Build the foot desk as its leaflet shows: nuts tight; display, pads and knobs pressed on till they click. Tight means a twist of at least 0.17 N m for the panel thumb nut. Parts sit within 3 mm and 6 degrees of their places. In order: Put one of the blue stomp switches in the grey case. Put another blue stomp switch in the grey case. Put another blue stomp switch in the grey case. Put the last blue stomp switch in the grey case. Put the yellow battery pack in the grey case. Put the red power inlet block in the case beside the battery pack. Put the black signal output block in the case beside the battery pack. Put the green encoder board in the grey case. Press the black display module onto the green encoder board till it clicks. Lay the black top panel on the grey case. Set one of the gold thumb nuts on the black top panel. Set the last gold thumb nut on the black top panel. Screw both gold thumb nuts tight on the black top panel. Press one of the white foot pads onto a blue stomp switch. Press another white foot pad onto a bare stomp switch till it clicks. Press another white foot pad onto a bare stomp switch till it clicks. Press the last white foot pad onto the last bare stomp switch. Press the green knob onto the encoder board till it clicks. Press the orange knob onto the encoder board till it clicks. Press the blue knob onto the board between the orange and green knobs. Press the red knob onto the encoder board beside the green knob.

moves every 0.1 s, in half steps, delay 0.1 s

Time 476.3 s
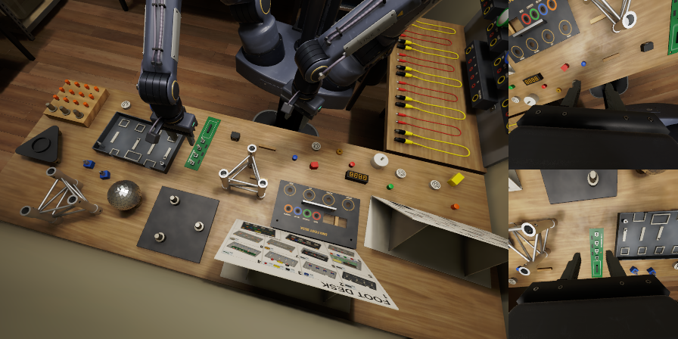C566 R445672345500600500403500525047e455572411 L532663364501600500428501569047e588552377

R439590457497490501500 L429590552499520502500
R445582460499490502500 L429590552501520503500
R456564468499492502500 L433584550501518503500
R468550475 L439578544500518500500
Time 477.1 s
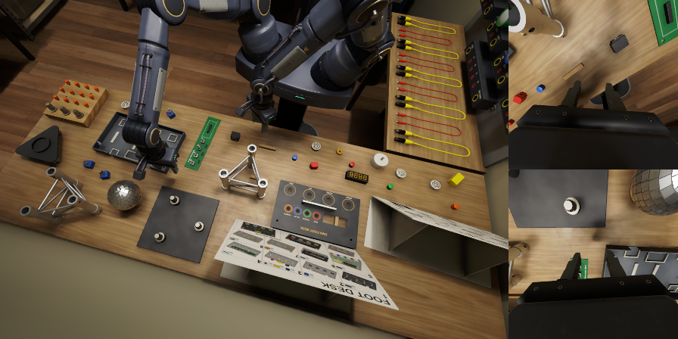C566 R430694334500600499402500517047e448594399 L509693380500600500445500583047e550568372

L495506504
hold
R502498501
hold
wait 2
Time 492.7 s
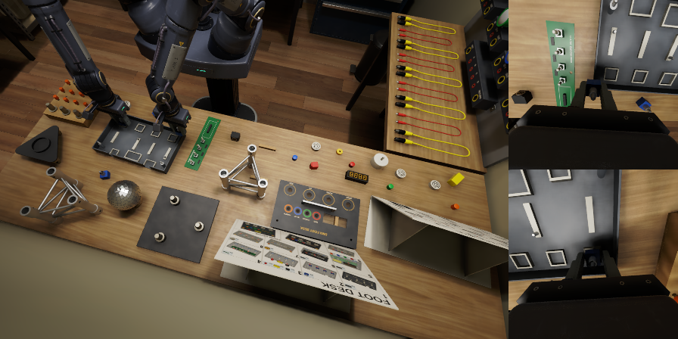C566 R373711394500600499405500531035e367577419 L435698376500600500405500532025e473573393

R502432497
R500410491500498500500
R497418464500488500500 L488496505
R491450422500476500500 L465494505
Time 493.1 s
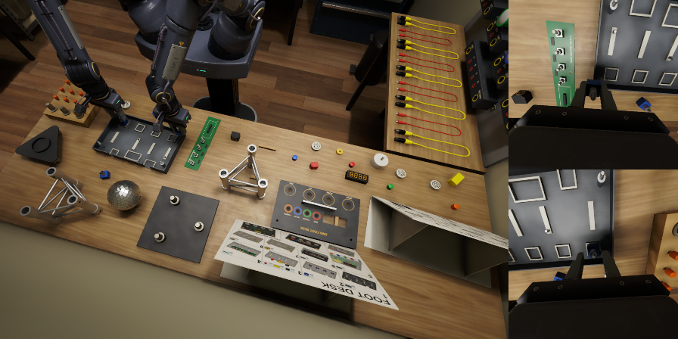C566 R373697392500600499405500530035e365568429 L435698376500600500405500532025e473573393

R487482387500466500500 L449500506502500501500
R487498380503462499500 L451514505
R490502380502462501500 L467520506
R489502377500462500500 L484520505
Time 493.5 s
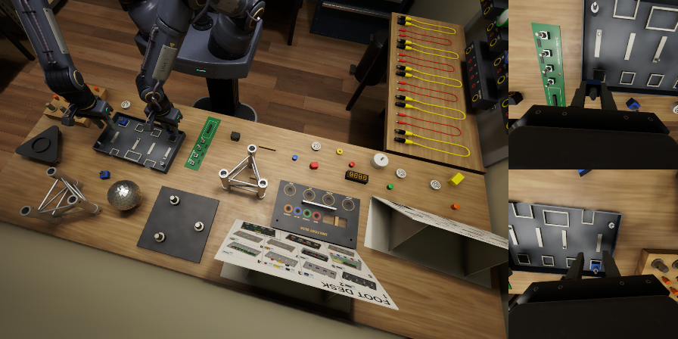C566 R370693370500600500400500506035e362578421 L425700377500600501405500532025e466577392

R488502386498466499500 L496512503
R489502393498468499500
R493502411499472502500
R494500428499478502500
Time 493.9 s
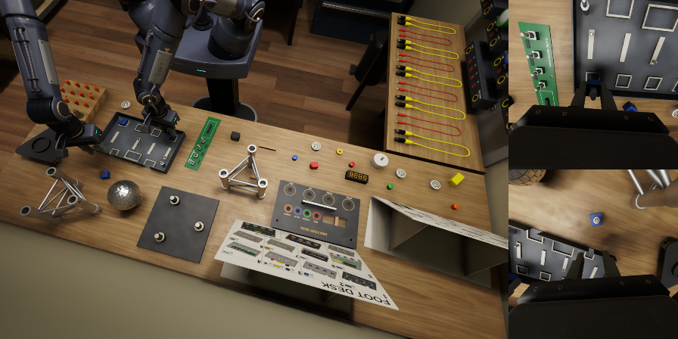C566 R367693346501600500402501482035e363593411 L424702377500600501405499532025e465578392

R496500450499484502500
R498500471497490501500
R499498486
hold
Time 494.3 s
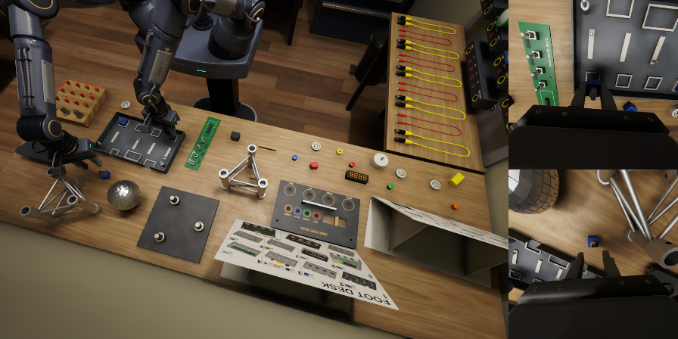C566 R366694337500600500404500472035e365600407 L424702377500600501405499532025e465578392

hold
hold
hold
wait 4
R502518501500502500512 L503514499498500499500
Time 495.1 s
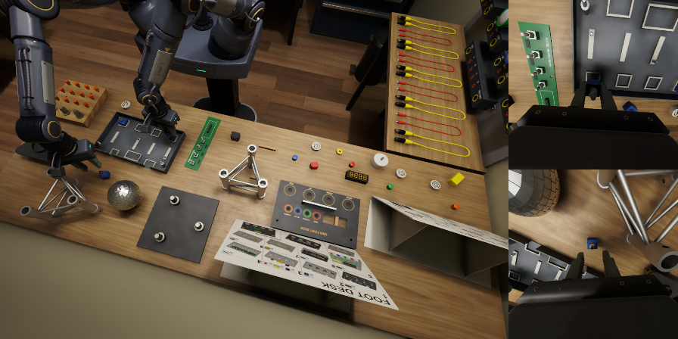C566 R366694336500600500404500472035e365600407 L424702377500600501405499532025e465578392

R503538502500506500500 L502528497497500498500
R503560504502508501500 L501532498
R502566501499508502500 L500524500
R503560502500506500500 L500518500499500502500
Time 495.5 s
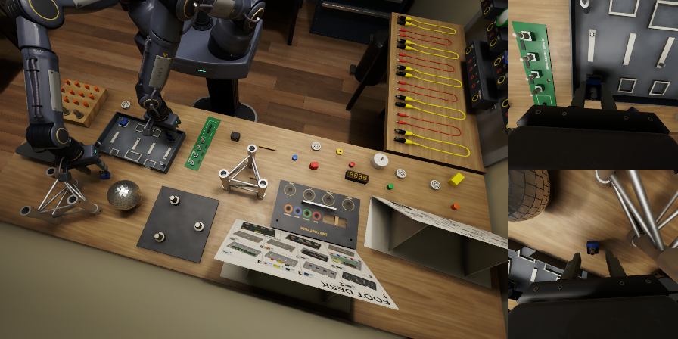C566 R366705336500600500403500477047e366606404 L424708376501600499405501532025e461581391

R503546504 L501514503
R501528503500502500500 L501512503
R502514501 L502510501
R502504501 L502506501
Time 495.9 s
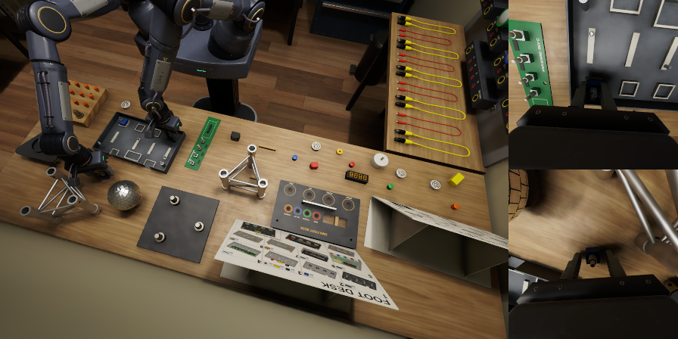C566 R367712337500600500402500478047e366611403 L424711376500600499405500532025e460583391

hold
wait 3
R502498501500500500460 L502500501500500500510
R502498501500500500460
R503498502500500500460
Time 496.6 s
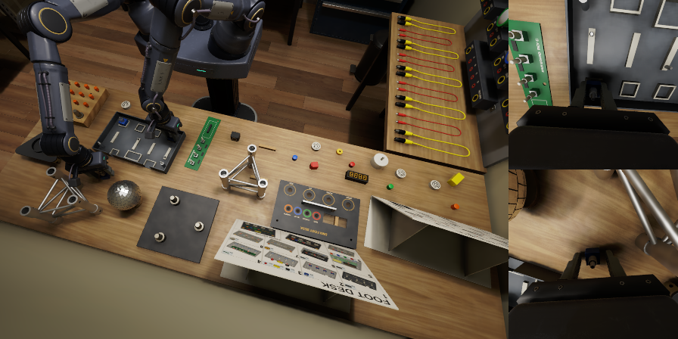C566 R367712337500600500402500478043e366612403 L424711376500600499405500532030e460584390

R501498503499500502460
R501498503499500502472 L501500503
hold
R503486504 L501486503
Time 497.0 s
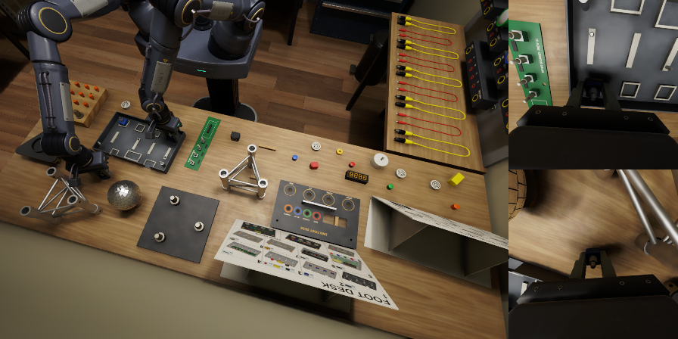C566 R367712337499600500402499478025e366611403 L424711376500600499405500532035e460584390

R505466507500502500500 L502464501
R511448525500508500500 L503436502
R522442551500514500500e486426529 L505412503
R534446574500520500500 L529418502500490500500
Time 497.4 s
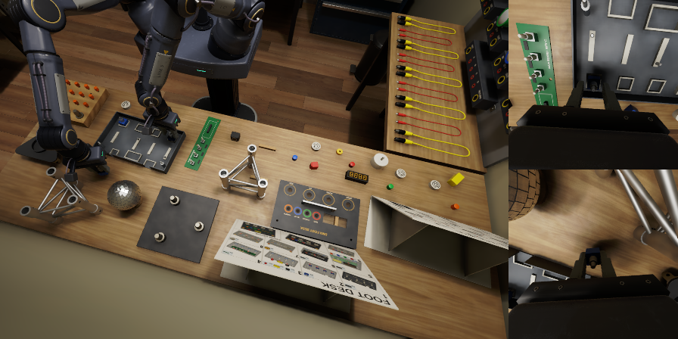C566 R369704341499600500401499483025e365601407 L425700377500600499405500532035e465576394

R543456591500526500500 L565444498500476500500
R545472599501530498500 L599478496501466498500
R545484603501532498500 L613500495501460498500e562478500
R546492606503530499500 L618512495500458500500
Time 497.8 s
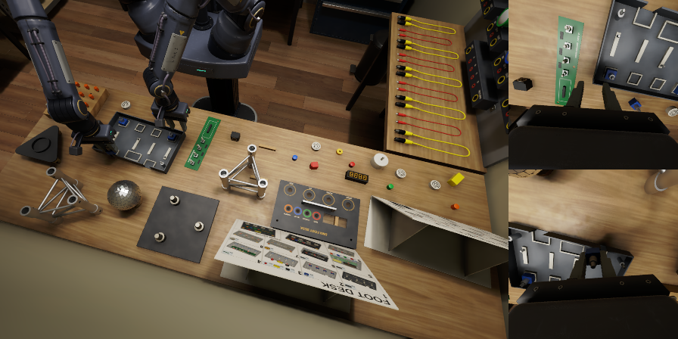C566 R377698358500600499400500501025e365587413 L438693376500600499401500515035e474568396

R546496606502530501500 L619516496500458500500
R546498602500530500500 L619514496500458500500
R540500591500528500500 L614514497500460500500
R533508576501522498500 L617514497500460500500
